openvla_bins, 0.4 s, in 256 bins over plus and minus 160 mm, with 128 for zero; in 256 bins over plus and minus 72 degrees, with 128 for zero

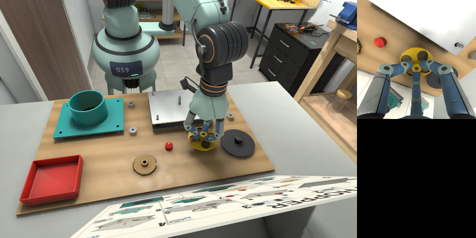R 69 40 550, -4 71 70, 98 -11 17, 16, tips 0 -17 146, 14 8 147, -14 7 147. Base. Camera 470, 5 -70 -71

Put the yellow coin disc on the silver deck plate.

109 65 123 128 128 128 2 128 128 128 128 128 128 128 128 128 128 128 128
